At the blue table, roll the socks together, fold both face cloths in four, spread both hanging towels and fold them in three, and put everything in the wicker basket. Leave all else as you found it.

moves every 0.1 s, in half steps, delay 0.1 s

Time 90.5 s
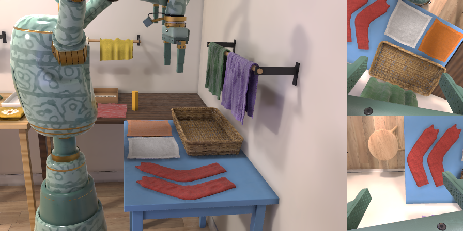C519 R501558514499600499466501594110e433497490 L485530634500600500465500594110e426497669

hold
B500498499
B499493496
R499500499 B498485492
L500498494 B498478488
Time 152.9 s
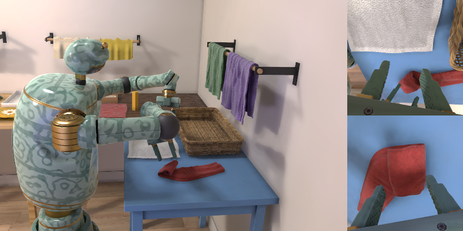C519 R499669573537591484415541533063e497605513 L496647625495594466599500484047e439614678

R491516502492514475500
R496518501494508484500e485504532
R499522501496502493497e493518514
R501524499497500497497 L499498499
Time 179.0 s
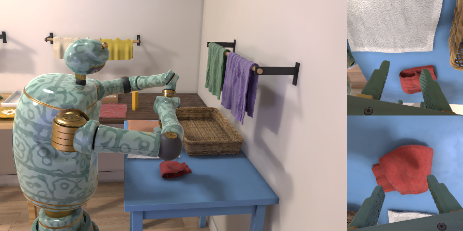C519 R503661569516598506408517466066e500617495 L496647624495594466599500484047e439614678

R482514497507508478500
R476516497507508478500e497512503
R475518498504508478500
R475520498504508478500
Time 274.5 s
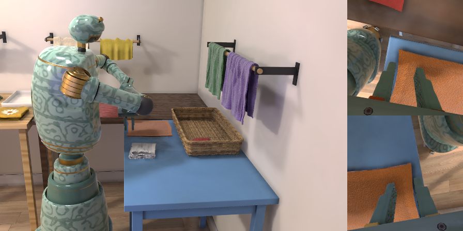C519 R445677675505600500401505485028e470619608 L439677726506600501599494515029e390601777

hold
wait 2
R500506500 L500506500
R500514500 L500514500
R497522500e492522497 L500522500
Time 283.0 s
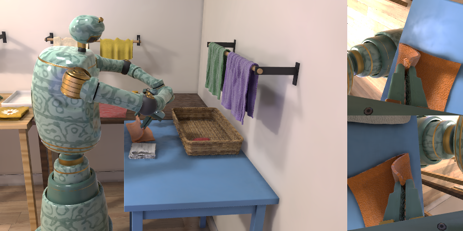C519 R465669660445582484422442478004e474616600 L452669709444581484578558522004e428606762

R527528506498500504500 L525528507498500504500
R522526507498500504500 L521526506500500506500
R518524505500500503500 L518524505
R517522504 L517520504500500503500
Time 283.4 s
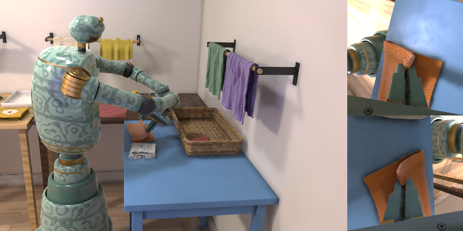C519 R470675661441579483424439478004e471618607 L457675711441579484576562521004e432610757

R514520504499500501500 L514520504
R514518504 L511518504
R508514503 L508514503
R504510502500500500500 L507510502499500501500
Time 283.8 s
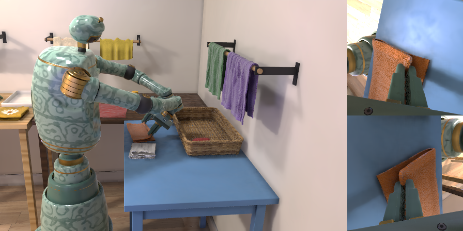C519 R474680662440578482425437479004e467619615 L461680712439578483575563521004e435613754

hold
hold
hold
hold
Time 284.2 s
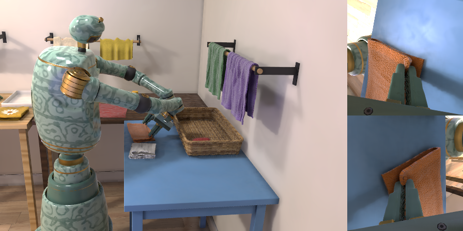C519 R474681663440578482425437479004e466619616 L462681712439577483575563521004e435613753

hold
R501500499
hold
hold
hold
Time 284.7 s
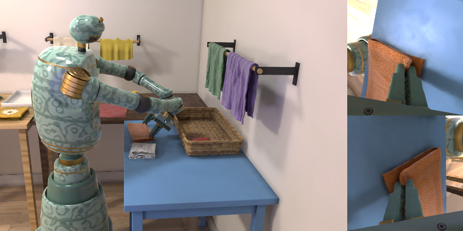C519 R475681663440578482425437479004e466619616 L462681712439577483575563521004e435613753

R499498499500500500510 L499498499501500499510
R497496497501500499500 L497496500501500499509
R495492497500500497500 L496492498500500497500
R493490498500500497506 L496490498500500497506
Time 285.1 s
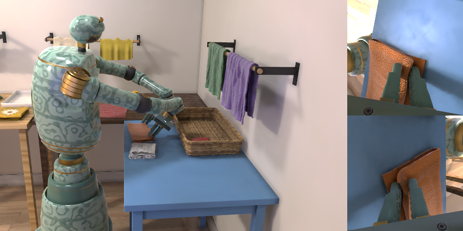C519 R474680662441579483424438478014e467619615 L461680712440578483575563521013e435613754

R496492498500500497500 L496492498502500496500
R497494500502500496500 L496494498502498496500
R500498500505500488500 L500498500504500486500
R504500502507500478500 L504502502506500476500
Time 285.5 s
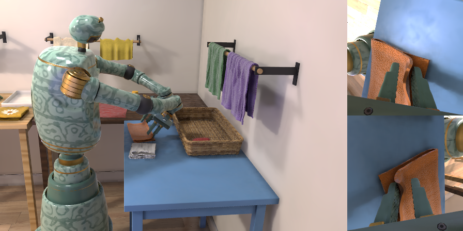C519 R474679662443581483422441478020e468619611 L461679712443580484577560522020e434612755

R506502500507500472500 L506502500507500472500
R506502500509500471500 L506502500507500472500
R507504502507500472500 L507504502507500472500
R507502502507500472500 L507502502507500472500
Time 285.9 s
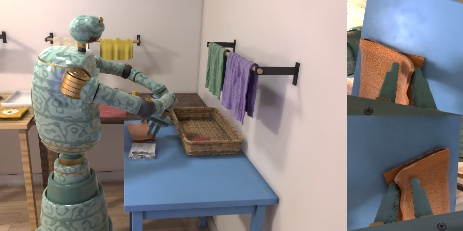C519 R475680662461591488412459475020e471620602 L462680712460591489587542525020e429612759

R505502503507500472500 L507502502509500471500
R507502502507500472500 L507502502507500472500
R510502502507500478500 L510502502504500478500
R515502502505500485500 L514502504504500483500
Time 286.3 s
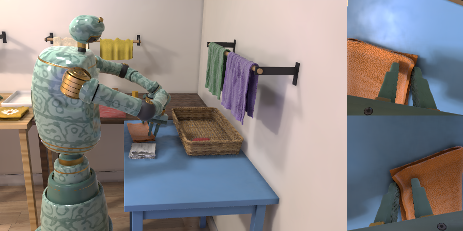C519 R477680663481598494406480473020e473621596 L464680713480598495594520526020e423612763

R521504506502500487500 L521502506504500486500
R525504507502500487500 L525504507504500489500
R522502507504500489500 L522504507504500489500
R520500504504500489500e496508498 L520500504502500487500
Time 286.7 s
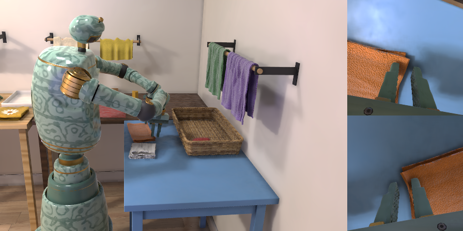C519 R481681664489599496405488473020e473621596 L469681714488599497596512527020e423612763

R514492504502500490500 L514490504502500490500
R508480503502500493500 L508480503502500493500
R506466500503500495500 L505466503503500495500
R506454500503500495500 L504456502502500496500
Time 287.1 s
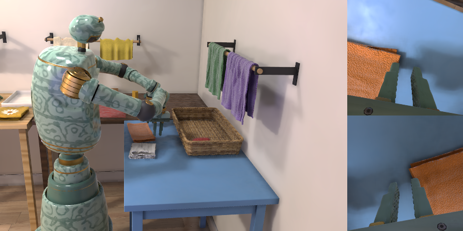C519 R484678665495600498404495472020e473620595 L471678715495600499596505527020e422611764

R503450500500500494500 L504450499502500496500
R501452501499500496500 L503452500502500496500
R501460501502500496500 L501460501502500496500
R503472500502500496500 L501472501502500496500
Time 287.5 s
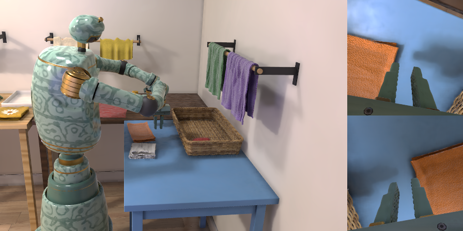C519 R485669666499600499404499473020e475615594 L472669715498600500596502527020e422607765

R501486499 L501486499
L500494500
hold
hold
R502494493502502490503 L499498499500492500503
